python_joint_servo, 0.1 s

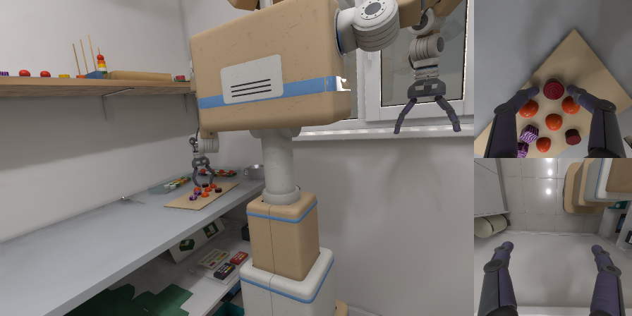R joints -31 128 14 139 -51 5 66, 248 -382 262, 0 0 -100, 0 100 0, 126, tips 0 -74 146, 0 74 147. L joints 5 11 41 84 64 -99 38, 206 549 27, 4 -3 -100, 80 -60 5, 45, tips 0 31 146, 0 -30 147. Torso joints 692. Base. Camera -714 -370 381, 79 59 -18, 58 -81 -12
right.servo_j([-0.548, 2.237, 0.246, 2.419, -0.895, 0.091, 1.151])
right.gripper.move(0.126)
right.move_thumb(0.000, -0.074, 0.146)
right.move_index(0.000, 0.074, 0.147)
left.servo_j([0.085, 0.194, 0.716, 1.460, 1.117, -1.732, 0.658])
left.gripper.move(0.045)
left.move_thumb(0.000, 0.031, 0.146)
left.move_index(0.000, -0.030, 0.147)
torso.move(0.692)
base.move(0.000, 0.000, 0.000)

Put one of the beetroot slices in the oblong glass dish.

left.servo_j([0.085, 0.194, 0.714, 1.461, 1.117, -1.732, 0.659])
left.gripper.move(0.034)
left.move_thumb(0.000, 0.026, 0.146)
left.move_index(0.000, -0.024, 0.147)
